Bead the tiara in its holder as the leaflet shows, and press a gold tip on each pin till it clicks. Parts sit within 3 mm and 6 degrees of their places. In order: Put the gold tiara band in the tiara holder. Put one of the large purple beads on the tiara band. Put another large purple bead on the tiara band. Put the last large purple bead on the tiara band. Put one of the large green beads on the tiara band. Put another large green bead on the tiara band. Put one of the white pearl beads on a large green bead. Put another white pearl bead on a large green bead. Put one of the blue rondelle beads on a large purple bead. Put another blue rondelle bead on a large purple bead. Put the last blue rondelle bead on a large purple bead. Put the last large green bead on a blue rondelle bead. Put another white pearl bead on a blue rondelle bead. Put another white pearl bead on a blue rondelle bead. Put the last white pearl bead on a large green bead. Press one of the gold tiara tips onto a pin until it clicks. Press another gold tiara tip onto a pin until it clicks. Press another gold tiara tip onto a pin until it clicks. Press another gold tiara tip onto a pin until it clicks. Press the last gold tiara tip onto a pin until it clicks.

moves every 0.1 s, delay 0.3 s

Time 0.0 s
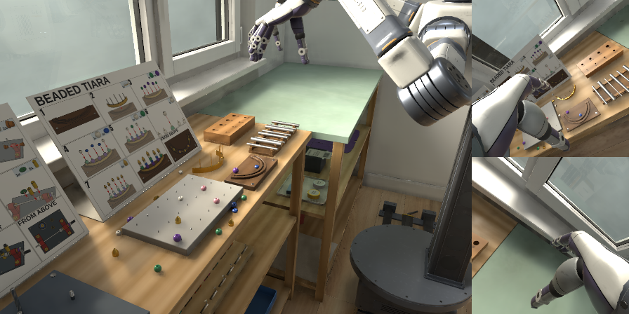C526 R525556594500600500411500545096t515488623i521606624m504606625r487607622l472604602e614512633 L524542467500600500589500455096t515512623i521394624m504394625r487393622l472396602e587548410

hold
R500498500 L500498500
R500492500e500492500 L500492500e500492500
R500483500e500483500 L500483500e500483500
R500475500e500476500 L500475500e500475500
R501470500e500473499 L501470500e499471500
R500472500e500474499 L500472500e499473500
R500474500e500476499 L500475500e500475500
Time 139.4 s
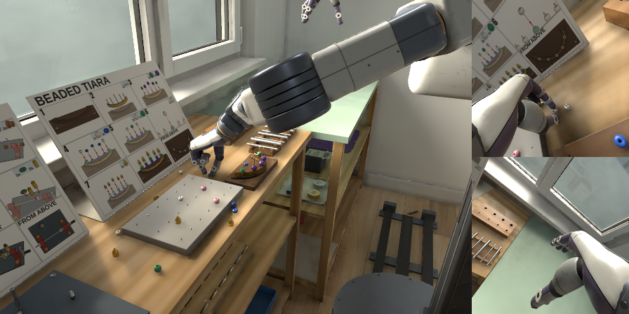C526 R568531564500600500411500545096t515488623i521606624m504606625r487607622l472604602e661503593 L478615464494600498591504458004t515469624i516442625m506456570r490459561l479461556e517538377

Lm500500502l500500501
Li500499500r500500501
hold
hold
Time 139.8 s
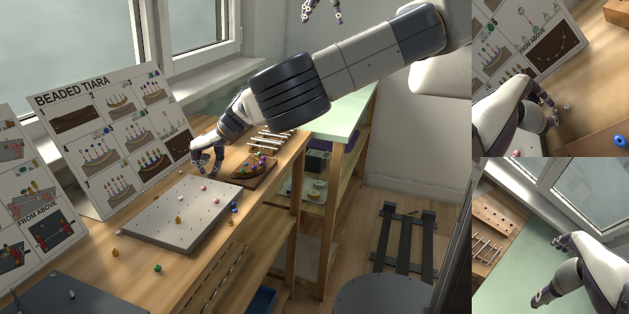C526 R568531564500600500411500545096t515488623i521606624m504606625r487607622l472604602e661503593 L478615464495600498591504458008t515470624i515438625m506456572r490460564l479461558e517538377

L500493499
L501486497500499500500t500506500i500493500
L504482491500497500500m500500501r500500501l500500501
L508484485500495500500
L507488485501489500500e503494490
L505493488501484500500e500497498
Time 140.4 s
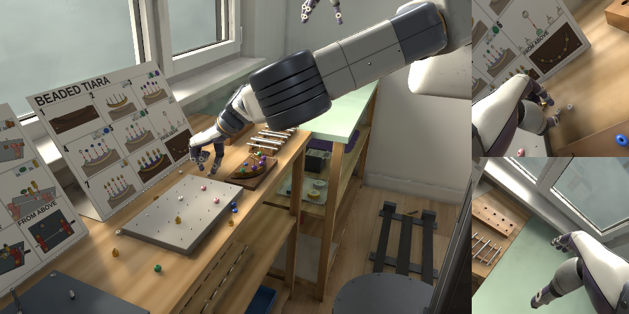C526 R568531564500600500411500545096t515488623i521606624m504606625r487607622l472604602e661503593 L479611463494600498591504460014t515474624i516433625m506456573r490460565l478461559e517536375

L504497491501481500500
L505498491501481501500
L506498488501481501500
L507498486501480500500
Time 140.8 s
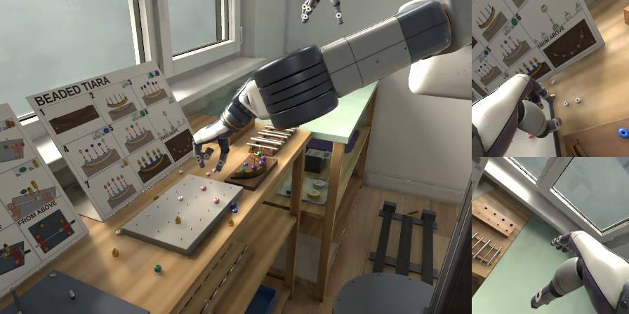C526 R568531564500600500411500545096t515488623i521606624m504606625r487607622l472604602e661503593 L481608458495600499597505477017t515476624i516431625m506456574r490460566l478461559e518535373

L507499484501480500500
L507498484501481500500
L508499483500481500500
L508498482500480500500
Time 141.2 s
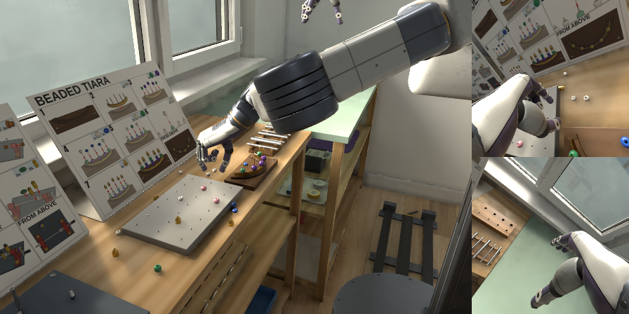C526 R568531564500600500411500545096t515488623i521606624m504606625r487607622l472604602e661503593 L483607453494600499600506500017t515476624i516431625m506456574r490460566l478461559e518537373

L508498483501480500500
L508498483501480501500e500501500
L508499483501481501500
L508498483500481500500
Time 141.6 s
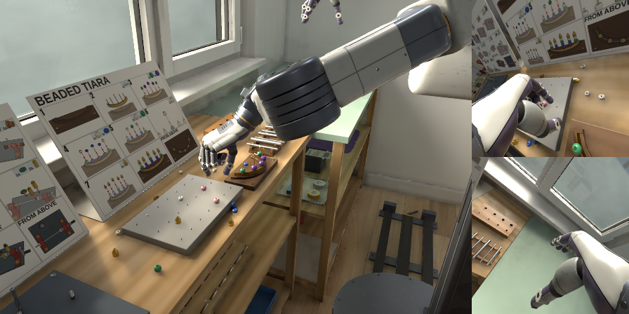C526 R568531564500600500411500545096t515488623i521606624m504606625r487607622l472604602e661503593 L486606446494600499595506529017t515476624i516431625m506456574r490460566l478461559e520539373

L508499483500481500500
L507498483501480500500
L508499483501480500500
L508498483501480500500
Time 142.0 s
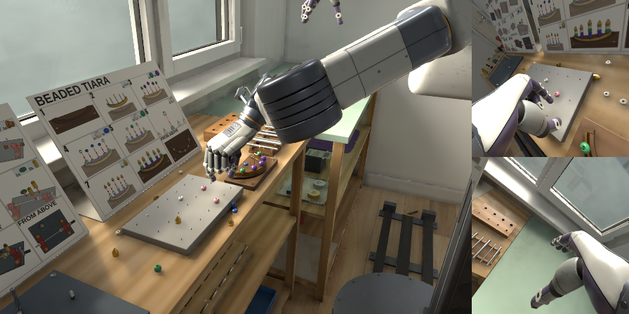C526 R568531564500600500411500545096t515488623i521606624m504606625r487607622l472604602e661503593 L489606439494600499585506553017t515476624i516431625m506456574r490460566l478461559e520540372

L507499485501480500500
L506499486501480500500
L504500489501481500500e500502503
L504501490500482500500
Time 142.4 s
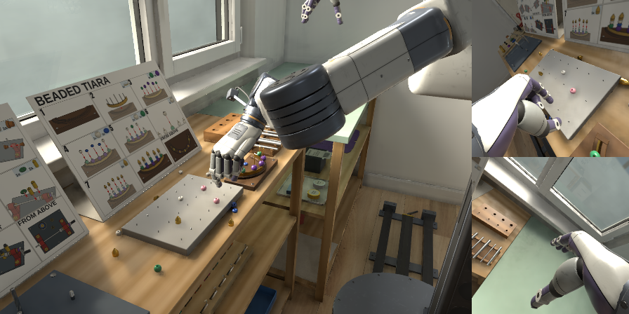C526 R568531564500600500411500545096t515488623i521606624m504606625r487607622l472604602e661503593 L492605433493600499568505574017t515476624i516431625m506456574r490460566l478461559e521542371

L505505489500485500500
L507509487500489500500
L506514488500494500500
L503515492
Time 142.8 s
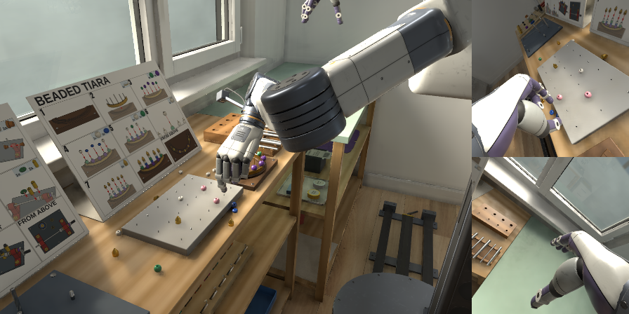C526 R568531564500600500411500545096t515488623i521606624m504606625r487607622l472604602e661502593 L494605429493600498550505586017t515476624i516431625m506456574r490460566l478461559e521542372

L501511496
hold
hold
hold
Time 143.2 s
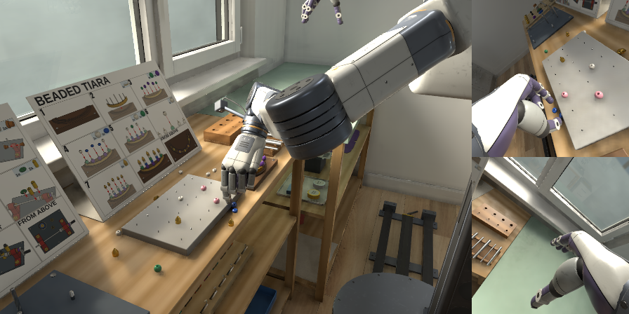C526 R568531564500600500411500545096t515488623i521606624m504606625r487607622l472604602e661502593 L496611425494600498544505590017t515476624i516431625m506456574r490460566l478461559e523545370

L500505500
L500509500
L501513500
L500511501
L501508503
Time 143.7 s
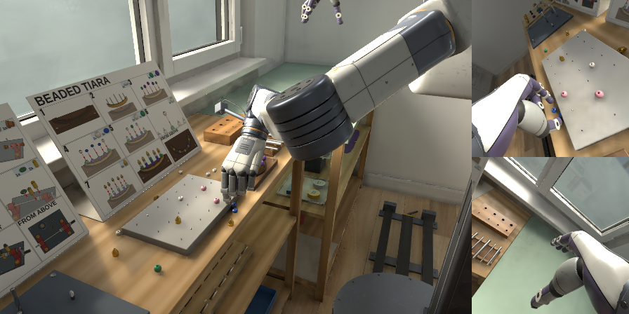C526 R569531564500600500411500545096t515488623i521606624m504606625r487607622l472604602e661502593 L496612425494600498544505590017t515476624i516431625m506456574r490460566l478461559e523545370

L502504504
L502501504
L501501502
Lt500502500
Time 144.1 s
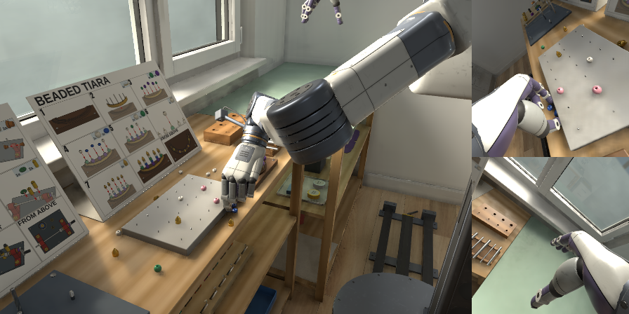C526 R568531564500600500411500545096t515488623i521606624m504606625r487607622l472604602e661502593 L496615425494600498544505590017t515476624i516431625m506456574r490460566l478461559e524547371

Lt500495500i499503500
hold
Lt500496500i500504500
Lt500495500i500504500
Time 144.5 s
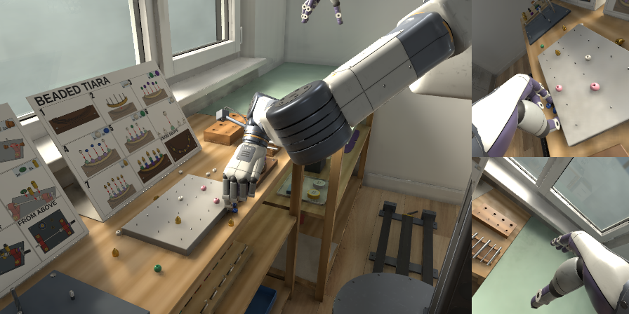C526 R568531564500600500411500545096t515488623i521606624m504606625r487607622l472604602e661502593 L496616426494600498544505590017t515475624i516431625m506456574r490460566l478461559e524547372

Lt500496500i500504500
Lt500496500i500504500
Lt500495500i500504500
Lt500495500i501504500
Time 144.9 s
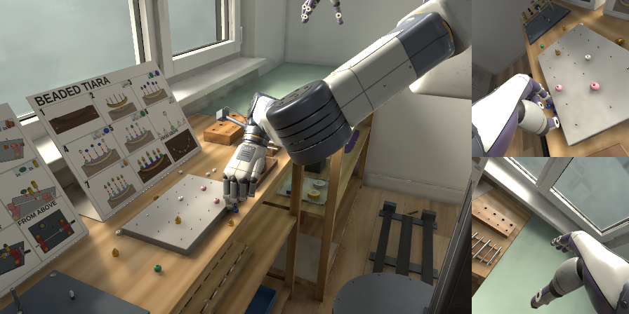C526 R569531564500600500411500545096t515488623i521606624m504606625r487607622l472604602e661502593 L497616426494600498544504590010t515471625i515435625m506456574r490460566l478461559e524547372

Lt500494500i501504500
Li501504500
Lt500497499i500501500
Lt500495498i500504499m500500498r500500499l501500499
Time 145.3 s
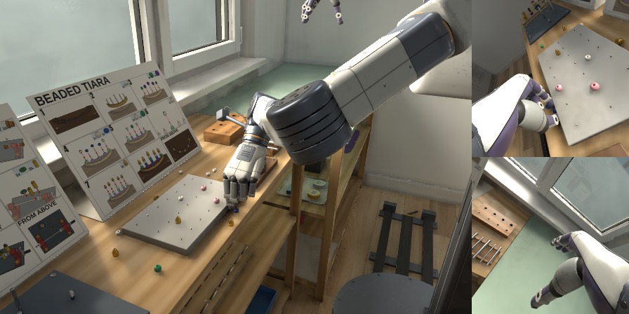C526 R569531564500600500411500545096t515488623i521606624m504606625r487607622l472604602e661502593 L497616426494600498544504590004t515466625i516440625m506456574r490460566l478461559e524547372

Lm500500497r500500497l501500498
Lm500500497l501500497
Li501504499m500500497r500500497
Lr500499498l500499498
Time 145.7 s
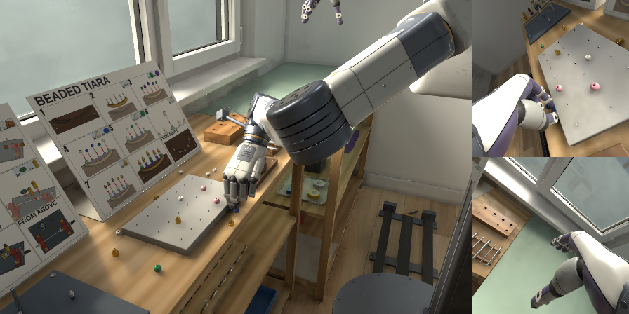C526 R568531564500600500411500545096t515488623i521606624m504606625r487607622l472604602e661502593 L496616426494600498544504590000t515464624i516441625m506456573r490460565l479461559e524547372

hold
hold
L502500502
L503500504
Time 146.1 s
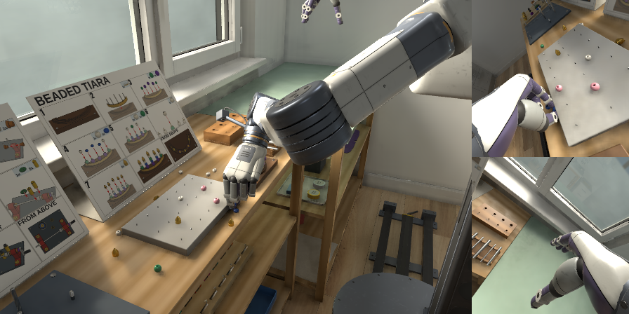C526 R568531564500600500411500545096t515488623i521606624m504606625r487607622l472604602e661502593 L496616426494600498544505590000t515463624i516442625m507456570r490459562l479460556e524547372

L506500505
L507500506
L508500506
L507500506t501498500
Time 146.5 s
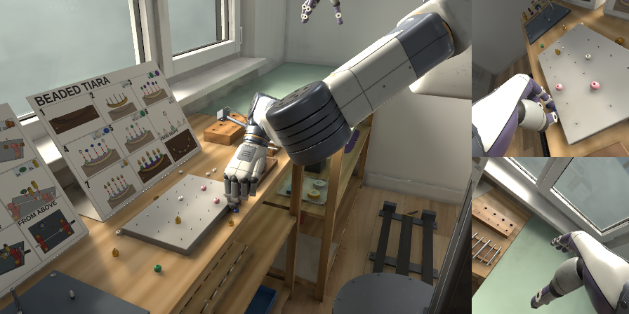C526 R568531564500600500411500545096t515488623i521606624m504606625r487607622l472604602e661502593 L497616427494600498544505590000t515463624i516442625m507456570r490459562l479460555e523548372

L505500504
hold
hold
hold
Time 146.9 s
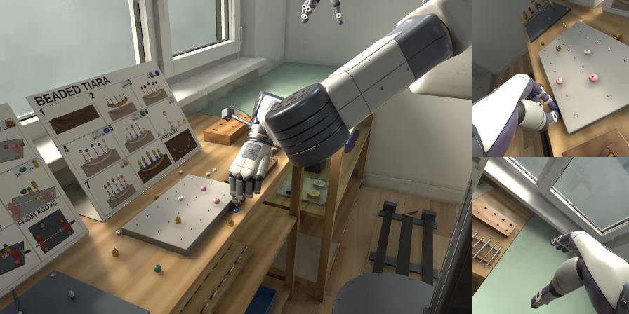C526 R568531564500600500411500545096t515488623i521606624m504606625r487607622l472604602e661502593 L500616429494600498544505590000t515462624i516444625m507456569r490459562l479460555e523549374

Lt500499500i500501500
Lt500501500i500501500
Lt500502500i500498500
Lt500504500i500496500
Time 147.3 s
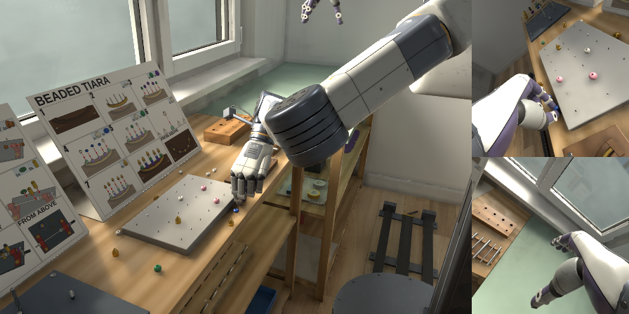C526 R568531564500600500411500545096t515488623i521606624m504606625r487607622l472604602e661502593 L501616430494600498544505590000t515462624i516444625m507456569r490459562l479460555e523550374

Lt500507500i499493500m500500501r500500501l500500501
Lm500500502r500500502l500500502
Lr500501503
Lt500502500m500500502r500501503l500500502
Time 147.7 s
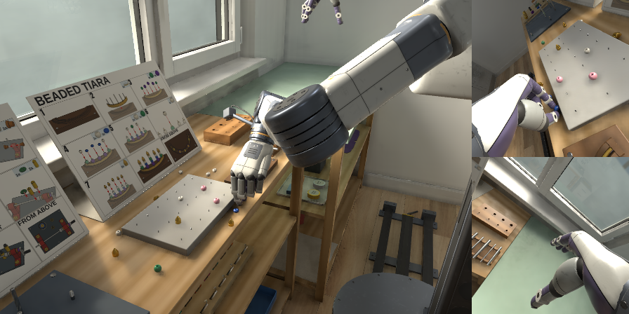C526 R568531564500600500411500545096t515488623i521606624m504606625r487607622l472604602e661502593 L500616430494600498544505590001t515465624i516441625m507456569r490459562l479460556e523550374

Lm500500502r500500502
hold
Lm500500502r500500501l500501501
hold
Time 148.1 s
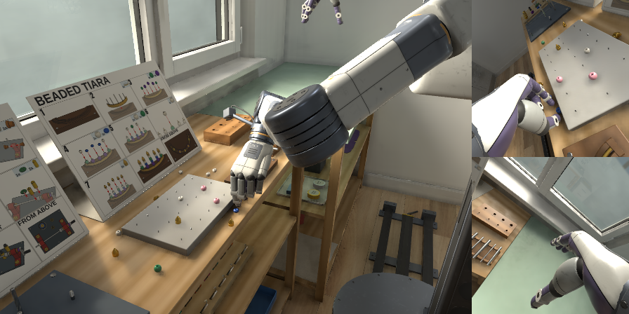C526 R568531564500600500411500545096t515488623i521606624m504606625r487607622l472604602e661502593 L500616430494600498544505590009t515470624i516436625m507456573r490459565l478460558e523550374

hold
L498500502l501500501
L497501503
L496501505e496498505
L496501504
L497501503
Lt500501500
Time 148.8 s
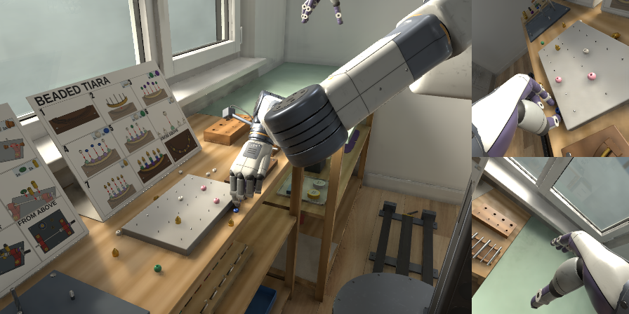C526 R568531564500600500411500545096t515488623i521606624m504606625r487607622l472604602e661502593 L500616430494600498544505590009t515470624i516436625m507456574r490460566l479461560e523550375

Lt501502501
Lt501497501i500504500
hold
Lt501495500i500504500
Lt500495499i500504500
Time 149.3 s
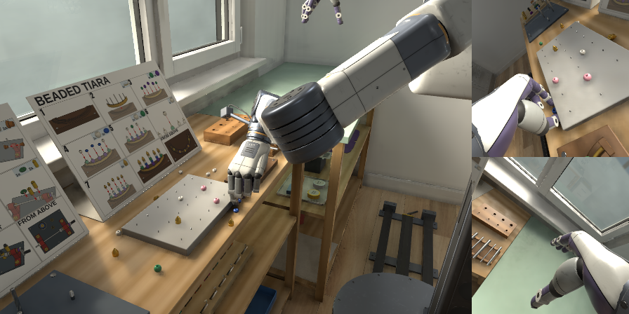C526 R569531564500600500411500545096t515488623i521606624m504606625r487607622l472604602e661503593 L499616431494600498544504590008t514470624i516436625m507456574r490460566l479461560e522549376

Lt501495498m500500499r500500499l500500499
Lt500496499i500503499m500500498r500500498l500500498
Lm500500497r500500497l500500497
hold
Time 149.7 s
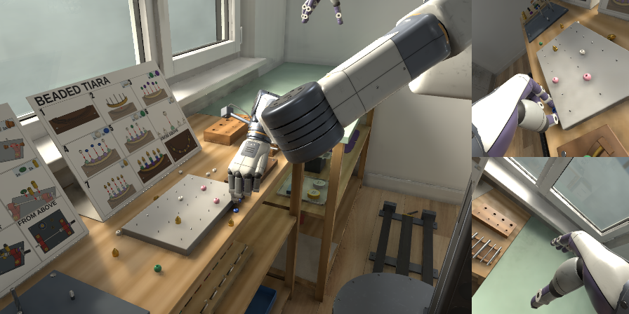C526 R569531564500600500411500545096t515488623i521606624m504606625r487607622l472604602e661503593 L499616432494600498544504590002t515466625i516441625m507456574r490460566l479461560e522549376

Lm500500498r500499498
Ll500500499
hold
hold
